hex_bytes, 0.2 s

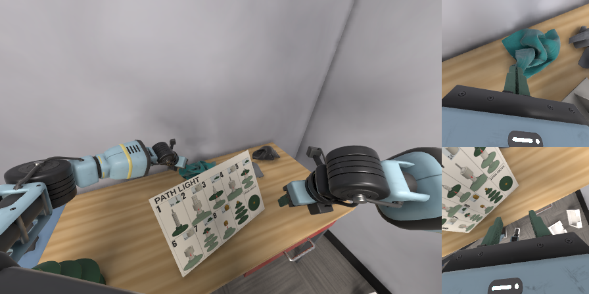R 204 365 250, -5 92 39, 99 0 14, 56. L -205 535 576, 13 83 54, 97 0 -23, 3. Base. Head 9 35. Camera 1451, 0 58 81, 100 0 0

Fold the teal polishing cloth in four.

8008008008008008007D484C801729800800800FFF800800800800800
